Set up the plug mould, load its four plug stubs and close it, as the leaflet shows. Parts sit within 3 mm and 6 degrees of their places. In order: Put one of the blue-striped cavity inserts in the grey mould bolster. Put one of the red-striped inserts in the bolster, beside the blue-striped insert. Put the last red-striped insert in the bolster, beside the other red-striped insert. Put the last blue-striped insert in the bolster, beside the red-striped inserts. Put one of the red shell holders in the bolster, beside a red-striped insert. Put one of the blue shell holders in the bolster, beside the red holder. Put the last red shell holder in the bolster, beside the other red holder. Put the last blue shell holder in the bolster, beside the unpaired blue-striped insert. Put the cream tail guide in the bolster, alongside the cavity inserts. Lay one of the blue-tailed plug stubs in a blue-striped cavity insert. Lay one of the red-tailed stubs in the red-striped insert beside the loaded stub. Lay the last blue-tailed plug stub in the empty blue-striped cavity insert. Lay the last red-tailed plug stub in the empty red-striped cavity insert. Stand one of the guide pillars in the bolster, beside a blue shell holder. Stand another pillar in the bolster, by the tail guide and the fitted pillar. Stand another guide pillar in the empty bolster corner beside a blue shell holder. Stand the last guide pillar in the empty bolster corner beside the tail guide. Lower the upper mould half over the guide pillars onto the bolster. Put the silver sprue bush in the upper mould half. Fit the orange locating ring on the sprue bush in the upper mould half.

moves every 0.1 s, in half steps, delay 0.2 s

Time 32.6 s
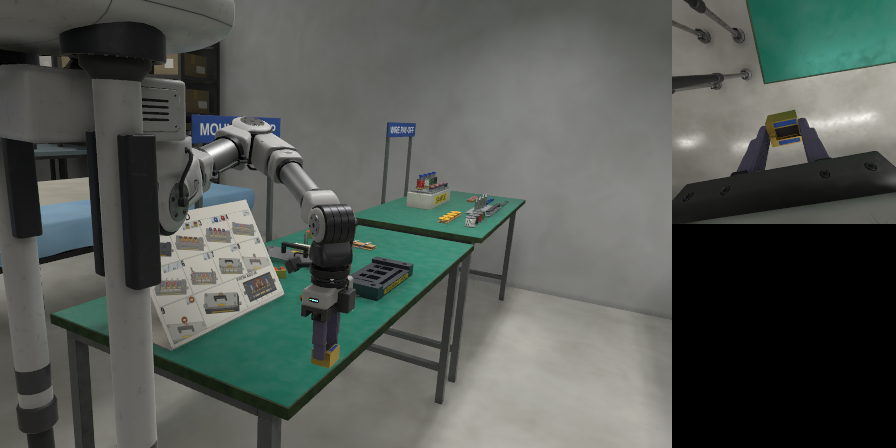C513 R501602447500600500541500591040e453516518

B502466524
B503464525
B503462526
B504461527
B504460529
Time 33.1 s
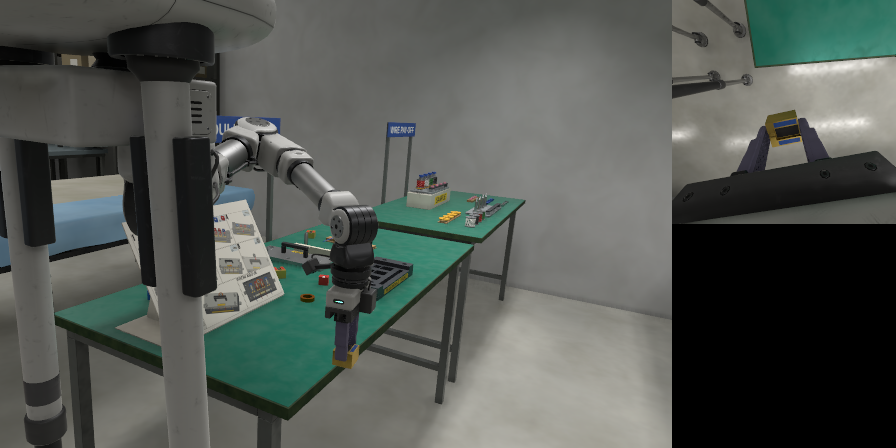C513 R510602447500600500533500594040e456516514

B504458530
B504456531
B504455532
B504454532
B505454533
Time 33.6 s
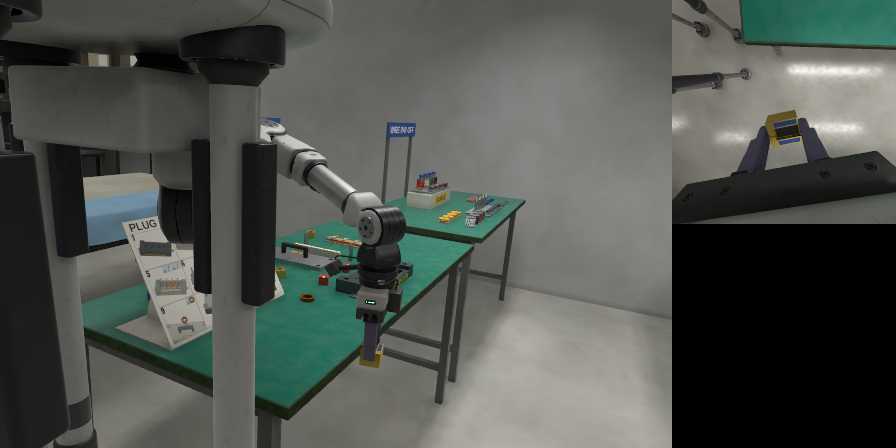C513 R522602449500600500523500597040e461516509

B505453533
B505452533
B504452533
B504452534
B505453534
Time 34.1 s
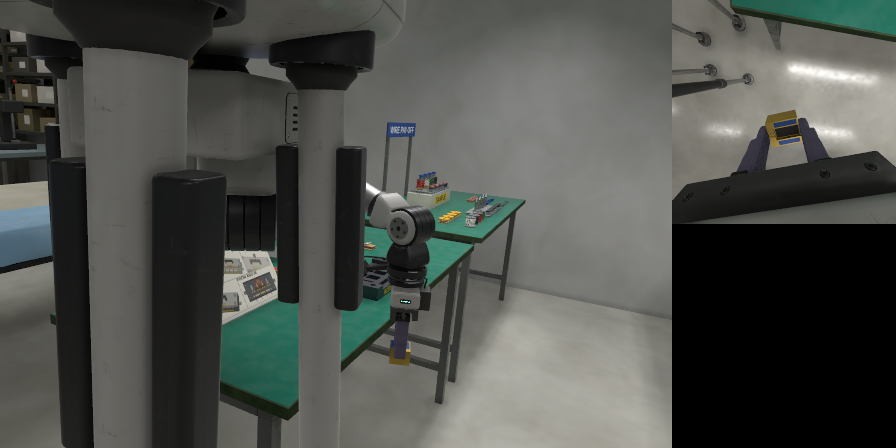C513 R535602452500600500511500599040e467516505

B505453534
B505453533
B504454532
B504455532
B504456531
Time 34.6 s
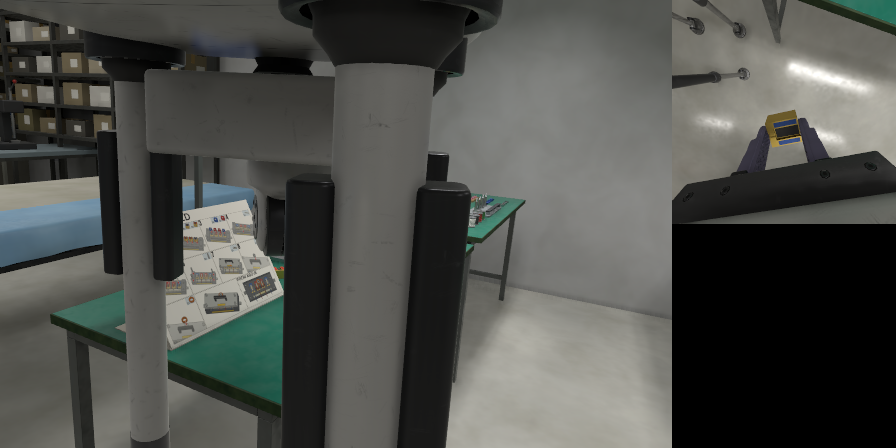C513 R547602457500600500499500600040e474516501

B504457530
B504459529
B504460528
B503462527
B503463526
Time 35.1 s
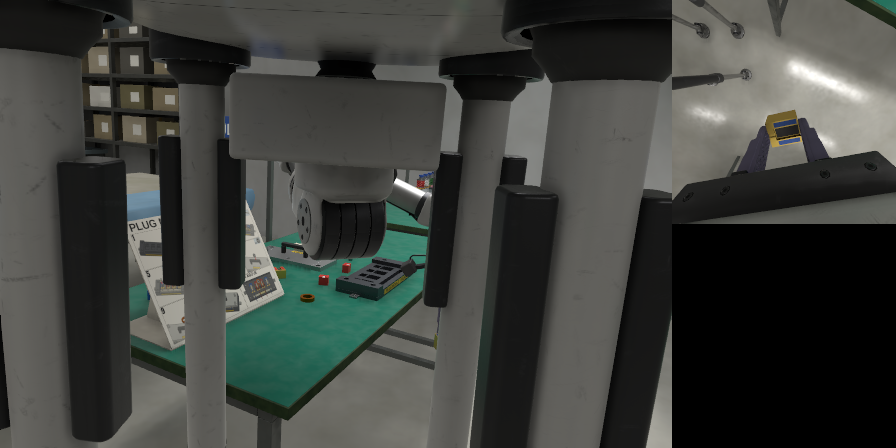C513 R558602463500600500488500599040e480516498

B503466524
R500498500 B503468523
B503470521
B502472519
B502475517
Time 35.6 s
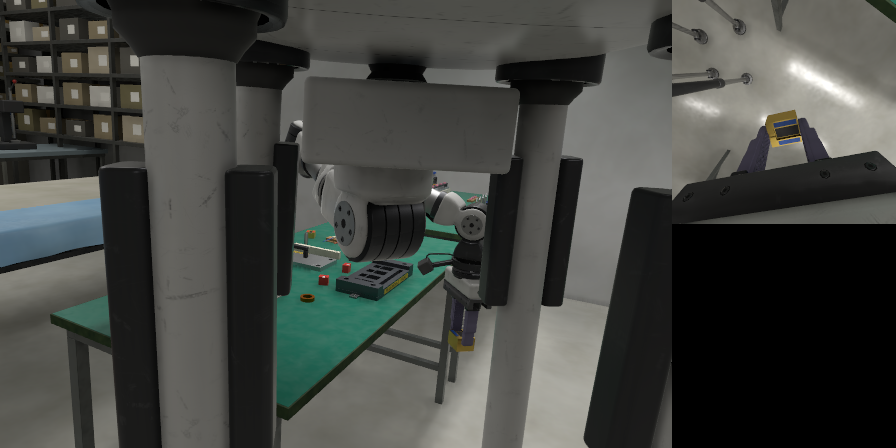C513 R566603468500600500479500598040e486516497

B502478516
B502481514
B501483512
B501486510
B501489508
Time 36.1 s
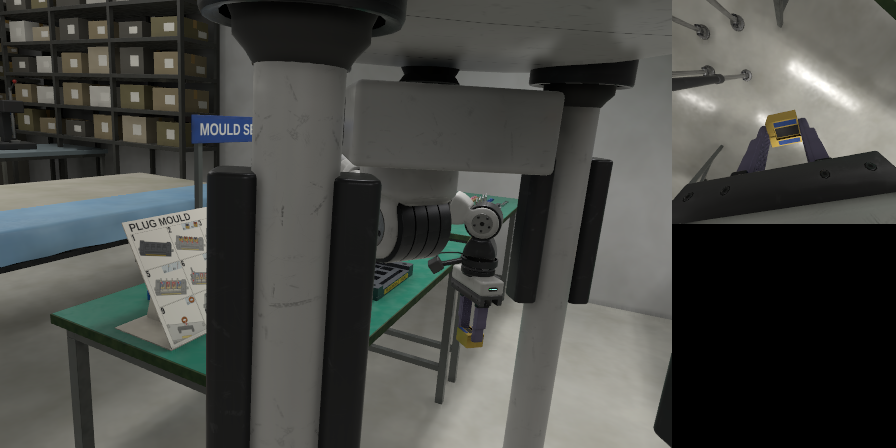C513 R572603472500600500473500596040e489516496

B500492506
B500494504
hold
B502498502
B505495505
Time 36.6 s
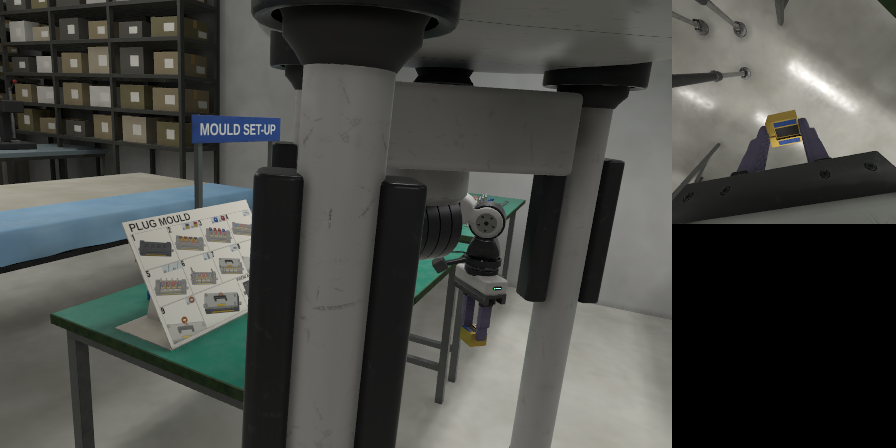C513 R574602474500600500471500596040e491516495

B509491510
B514486514
B518482518
B522478522
B525475526
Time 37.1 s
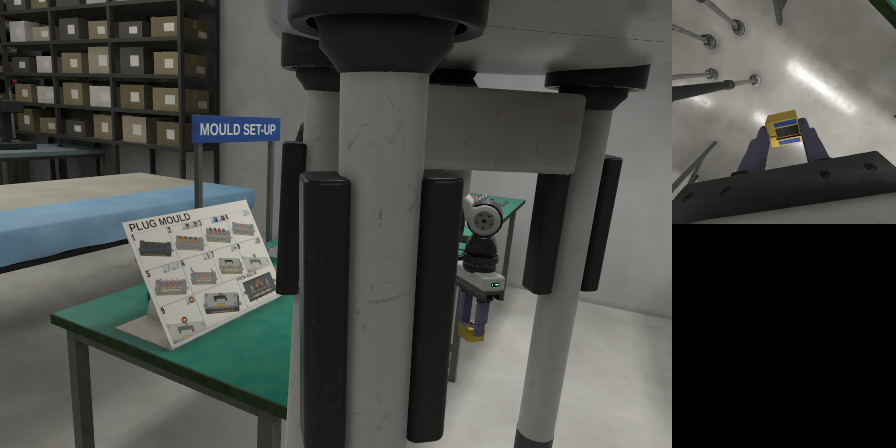C513 R574602479500600500468500595040e491516498

B529472530
B532469533
B535466536
B537463539
B540461542
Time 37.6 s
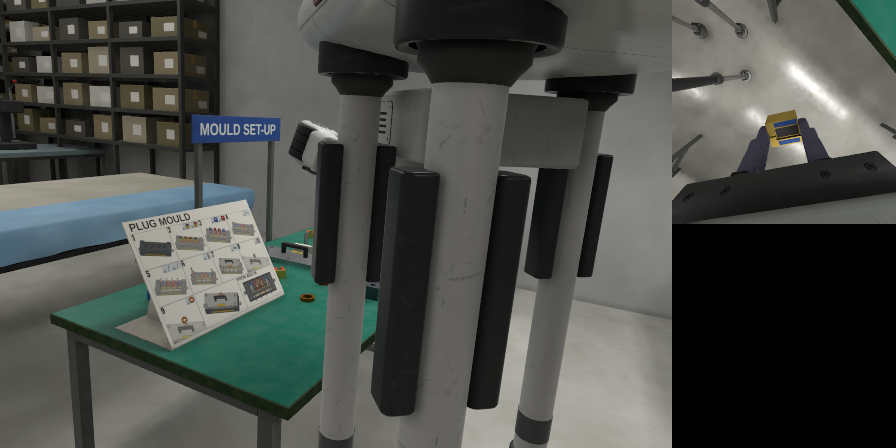C513 R573602499500600500459500591040e489516508

B542460543
B544458545
B545457546
B546456547
B547456547
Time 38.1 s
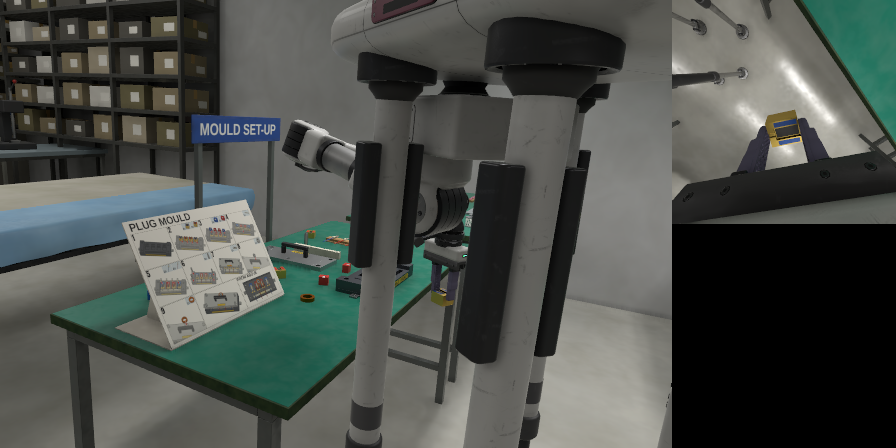C513 R568602527500600500445500583040e483516523

B547456548
B546456548
B545456547
B544457545
B543459543
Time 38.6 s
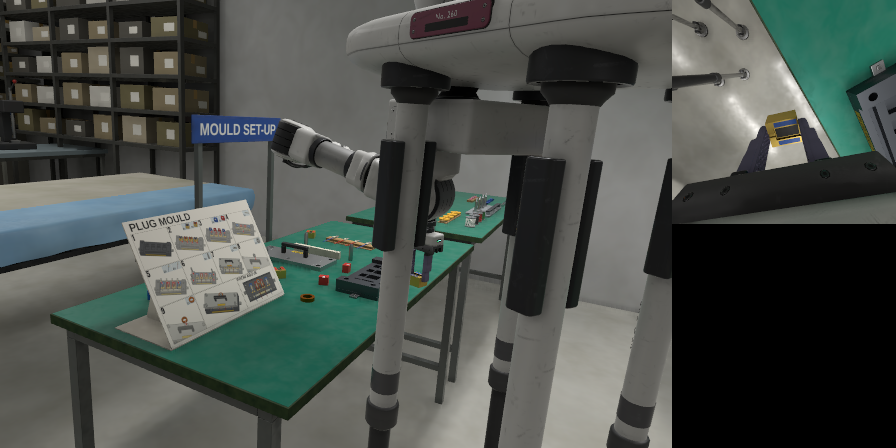C513 R559603555500600500433500574040e475516539

B541461542
B539463540
B536466537
B533468534
B529471531
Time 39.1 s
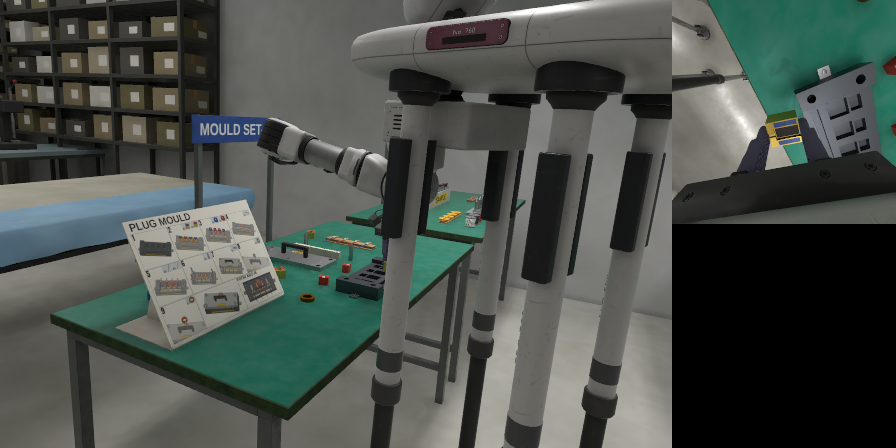C513 R544603583500600500421500561040e465516552

B526474527
B522478523
B519481519
B515485516
B511489512
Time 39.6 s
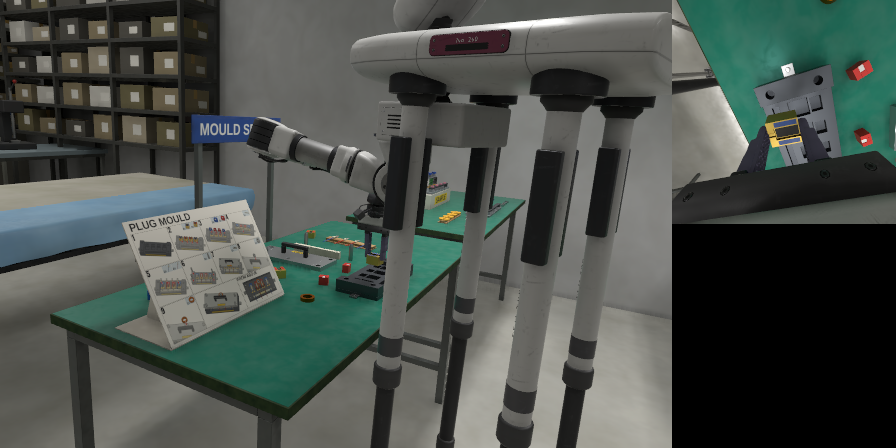C513 R533603598500600500415500553040e457516560

B506494507
hold
hold
hold
hold
